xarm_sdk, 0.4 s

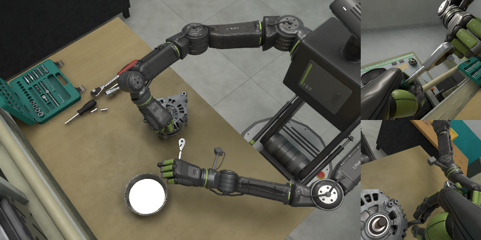R 551 -288 893, 1 -1 -100, -21 98 -1, 11, tips 16 34 124, 24 59 125, 7 60 124, -10 43 57, -22 42 52. L 664 -165 904, 63 -63 -46, -30 35 -89, 0, tips 24 -67 106, 21 -45 62, 6 -40 64, -10 -39 62, -18 -34 50. Camera 855 181 1968, -30 -37 -88, -76 65 -1
right.set_servo_cartesian([550.9, -288.2, 893.0, -179.2, 0.6, -168.0])
right.set_gripper_position(95)
right.move_thumb(15.7, 33.8, 124.1)
right.move_index(23.9, 59.3, 125.1)
right.move_middle(6.6, 59.6, 124.3)
right.move_ring(-9.9, 43.0, 56.8)
right.move_little(-22.1, 41.7, 51.7)
left.set_servo_cartesian([664.2, -165.4, 904.5, -117.3, 1.7, -136.1])
left.set_gripper_position(0)
left.move_thumb(24.2, -67.0, 105.9)
left.move_index(21.2, -45.2, 62.1)
left.move_middle(5.6, -40.2, 63.8)
left.move_ring(-10.1, -38.7, 61.6)
left.move_little(-17.8, -33.6, 49.6)

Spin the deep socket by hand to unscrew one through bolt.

right.set_servo_cartesian([547.8, -286.8, 895.8, -180.4, 0.9, -215.9])
right.set_gripper_position(169)
right.move_thumb(15.6, 29.7, 124.1)
right.move_index(23.9, 64.6, 125.2)
right.move_middle(6.5, 63.8, 124.8)
right.move_ring(-9.8, 40.5, 63.2)
right.move_little(-21.6, 40.1, 57.1)
left.set_servo_cartesian([663.4, -165.3, 905.0, -117.4, 1.6, -136.1])
left.move_thumb(25.8, -84.0, 90.5)
left.move_index(20.2, -40.4, 60.2)
left.move_middle(5.7, -40.3, 63.8)
left.move_ring(-11.1, -40.9, 58.3)
left.move_little(-16.0, -36.4, 49.2)
